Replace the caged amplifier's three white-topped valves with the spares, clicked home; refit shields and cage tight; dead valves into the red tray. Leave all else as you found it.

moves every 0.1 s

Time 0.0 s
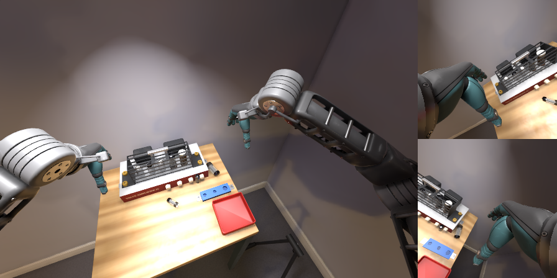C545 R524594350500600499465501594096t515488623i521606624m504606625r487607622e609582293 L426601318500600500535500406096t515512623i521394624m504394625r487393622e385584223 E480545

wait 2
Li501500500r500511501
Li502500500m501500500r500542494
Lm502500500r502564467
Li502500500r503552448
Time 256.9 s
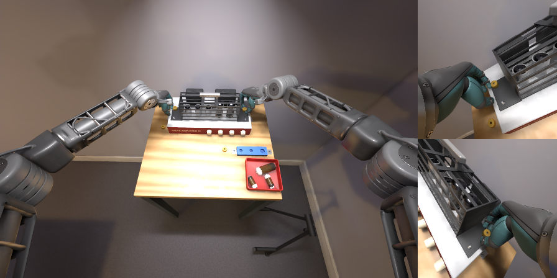C559 R540645374491599495453500588022t515528624i524565625m506565625r490540566e593575276 L456643373510599501499501400022t515471624i523432626m506435625r490460566e400585273 E501559

R502500500 L521499499t500501500i501503499
L525498498
L529498499i502503500
L528498510i503504500
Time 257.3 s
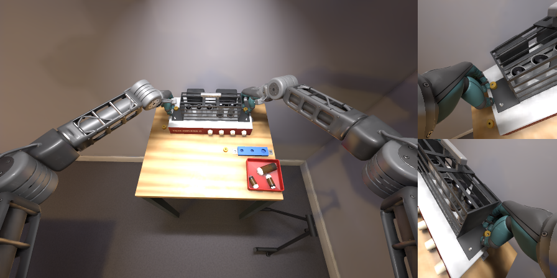C559 R540645375491599495453500588022t515528624i524565625m506565625r490540566e593575276 L458643373508600500501500400022t515472624i520433625m506435625r490460566e403585274 E501559

L526498522i504504500
L522498519i505499500
L515498508i505496501
L490502501i501498500
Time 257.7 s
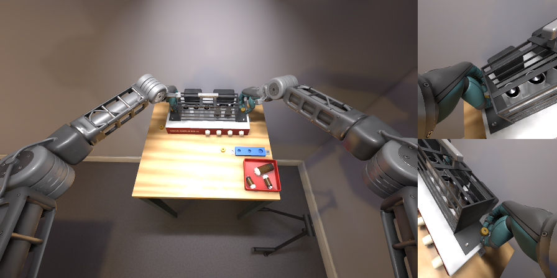C559 R541645375491599495453500588023t515528624i524567626m506565625r490540566e592575276 L464643379511599500498500400022t515473625i525437625m506435625r490460566e409585277 E501559

L484501501i499498500
L490500502
Lt498496499
L500500501t499495499
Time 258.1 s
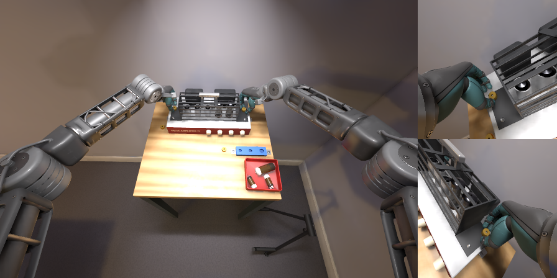C559 R541645374491599495453501588022t515528624i524565625m506565625r490540566e593575276 L460643379511599500498500400024t515475625i524435625m506435625r490460566e407586277 E501559

hold
Lt500495499
L501499496t500494499
L503499490e491496497
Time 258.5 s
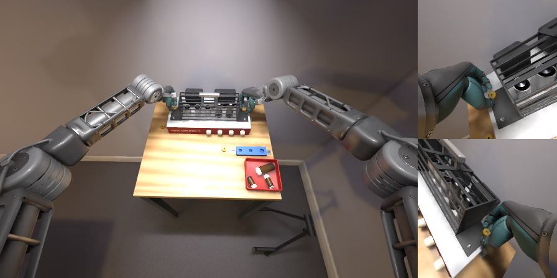C559 R541645374491599495453501588022t515528624i524565625m506565625r490540566e593575276 L460643379511599500498500400023t515473625i524435625m506435625r490460566e407586276 E501559

L504500491500494500500t500495499
L505501495500488500500t501500500
L504501498500485500500t500502500
L502500499500484500500t500503500
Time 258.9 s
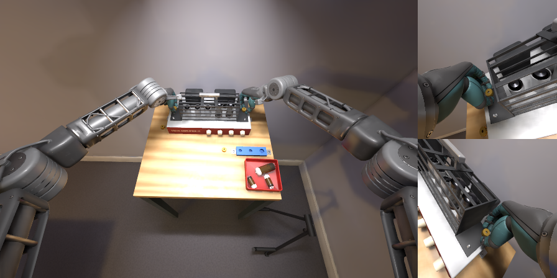C559 R541645375491599495453500588022t515528624i524565625m506565625r490540566e593575276 L461643376511599502512501401019t515469624i524435625m506435625r490460566e406585276 E501559

L500500499500484500500
L500500500500485500500
L500500500500490501500
hold
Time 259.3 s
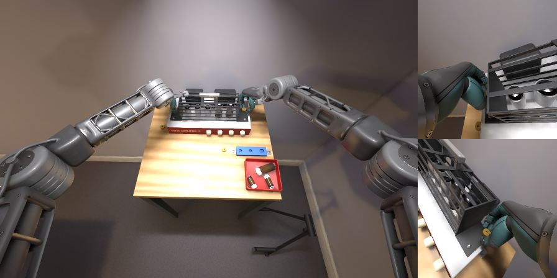C559 R541645374491599495453501588022t515528624i524565625m506565625r490540566e593575276 L462643376510599504532500405021t515471624i524435625m506435625r490460566e410585278 E501559

Lt500500501
hold
hold
Li500500501
Rt500505500i500495500m500496500 Lt500494500i500499501m500505500
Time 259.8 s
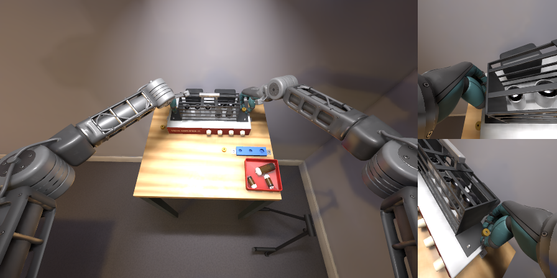C559 R541645375491599495453500588022t515528624i524565625m506565625r490540566e593575276 L462643376510599504532501405022t515471625i524434626m506435625r490460566e410585278 E501559

Li500499500
Rt500505500i500495500m500496500 Lt500494500m500505500
Ri500498500m500499500 Lt501492497i499507498m500503498
Rt501514495i499493497m499494497r500500498 Lt502481493i498513497m499508496r500500497
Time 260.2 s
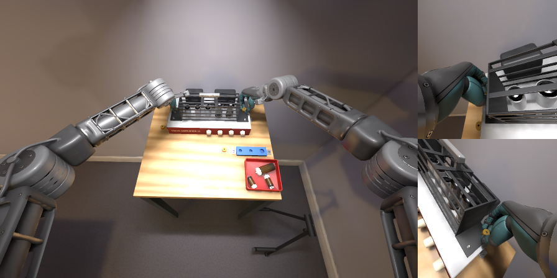C559 R541645375491599495453500588014t515533625i524561626m506563625r490540566e593575276 L461643376510599504532501405013t515465624i524436625m506439625r490460566e410585278 E501559

Rt503524490i498488496m499489495r500500497 Lt502481492m499509495
R500500500499501500500t503525489i497488495m499487494 L500500500500501499500t502480492i499512497m499510496r500500497
R501500500500507500500t503524489i497487495m500487494r500500497 L500500501499507499500t502478491i498513496m500511495r500500497
R501500501500514500500t504526489i497487495m500485494r500500497e501486501 L500500502499515500500t502477490i498514495m500512495
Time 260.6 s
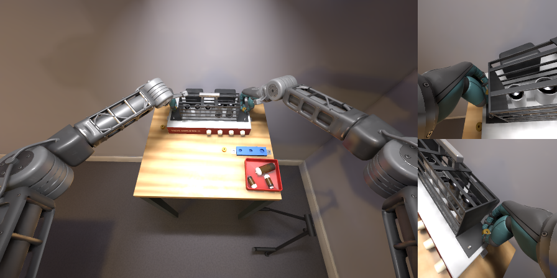C559 R541645374491599495456501590010t514536623i523559625m506562625r490540563e593575276 L461643376511599503528500404010t516464624i524437625m505440625r490459562e409585277 E501559

R501500501500518500500t505527488i498486495m500485493 L501500502500519500500t502478490m500511495r500500497
R501500500500519500500t505529487m499484493r500500497 L501500501500519500500t501477490m500510496r500499497
R501500500499520500500t506531485i497486494m499484492 L501500500500519500500t501474488i498515495m500510495
R501500500499520500500t506529486r500501497 L502499500500519500500t501475489i498514495m500508496r500499497e494498497
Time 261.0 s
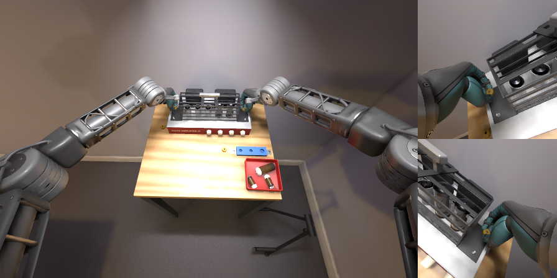C559 R540645375490599497486501599010t513535623i524558625m506562625r490541559e592567277 L461643377510599500498500400007t515463623i524437625m506443624r490458558e406586276 E501559

R501500500500519500500t507527488i497488495m499485493 L502500499500519499500i498515495
R501500500500518500500e490488503 L503500499500518499500t503475489i497517494r500499498
R501500500500516500500t507525490i498489496m499486494r500501498 L503500499500516500500i497518494m500507497
R501500500500515500500t507524490i497490496 L504500499500515500500r500499499
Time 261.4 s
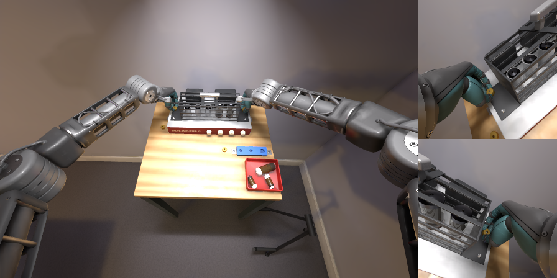C559 R540645375490599501510500600010t512535623i524558625m506562625r490542556e589563278 L460643377510600498474501403007t515462623i524436626m506444624r490457556e405586276 E501559

R502500499499514500500t508523490m500487494r500501499e496504502 L504500499499514499500t502477490
R502500500499513500500t508522491i497491496 L504500499499513499500t502479492m500505498
R502500500500512500500 L504500498499512500500t501481492i498517494m500504498
R502500499500512500500t506524491i498490497m499485494 L504500498500512500500t501482493i498515495m500503499
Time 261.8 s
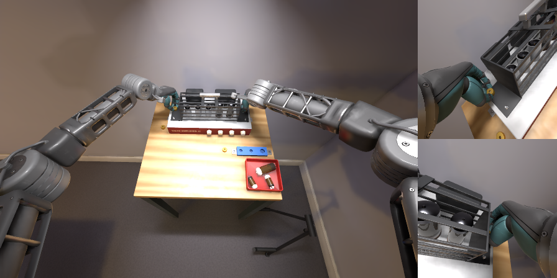C559 R540645375490599502528501596009t517536623i523557624m507562625r490543556e587563278 L460643377509599496457501410007t515462623i524435626m506444624r490457555e407587276 E501559

R503500499499511500500t503525490i498489497m499484493 L504500498500511500500t500484494m500502499
R503500499499509500500t503526489i498489496m499482492 L505500498499509499500t500486495i498514496m501501500
R504500499500506499500t503524490i498490496m499483492 L505500498499506499500t500487495i498514496m501500500
Rt503521491i498493497m498486494
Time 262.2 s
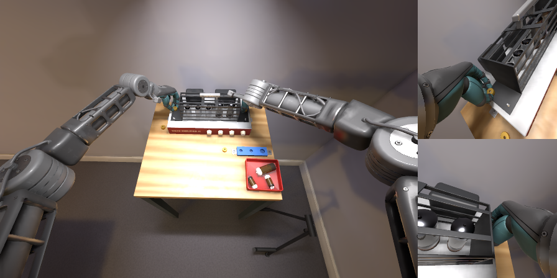C559 R540645375490599503538500593008t516536624i524556625m507563625r490543556e584563279 L460643377509599496448501414007t516462623i524435626m506444624r490457555e408588276 E501559

Rt502519493i499494498m498487495 Lt499488496i498513496m500499500
Rt502517494i499495498m499488495 Lt498489496m500498500
Rt502516494i499496498m500487494 Li498515495
Rt502515494
Rt502512496i499497499m499490496 Lt499490496i499512496m500499500
Rt500505499i500498500m499496499 Lt500496499i500505499m500500501
Rt500499500i500501500m500501500 Lt500501500i500499500m500499500
Rt500497500i500503500m500503500 Lt500503500i500497500m500497500
